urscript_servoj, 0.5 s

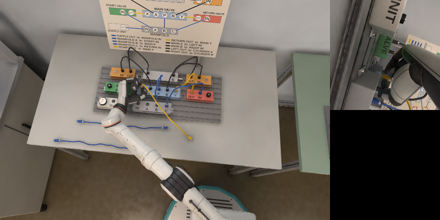R joints -53 68 45 116 -73 -126, 756 486 61, 58 -73 -36, 79 61 3, 5, tips 23 47 154, 25 86 157, 9 61 98, -14 59 85, -32 58 77. Torso joints 469. Base. Camera 234 315 1230, 32 4 -95, 10 -99 0
servoj([-0.9200, 1.1919, 0.7926, 2.0213, -1.2755, -2.1968])
rq_move(245)
set_thumb([0.023, 0.047, 0.154])
set_index([0.025, 0.086, 0.157])
set_middle([0.009, 0.061, 0.098])
set_ring([-0.014, 0.059, 0.085])
set_little([-0.032, 0.058, 0.077])
set_torso([0.469])
set_base([0.000, 0.000, 0.0000])

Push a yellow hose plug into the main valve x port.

servoj([-0.9132, 1.1777, 0.8038, 2.0156, -1.2672, -2.1994])
rq_move(247)
set_index([0.026, 0.083, 0.156])
set_middle([0.009, 0.061, 0.105])
set_ring([-0.015, 0.058, 0.094])
set_little([-0.030, 0.055, 0.084])
set_base([0.000, 0.000, 0.0002])
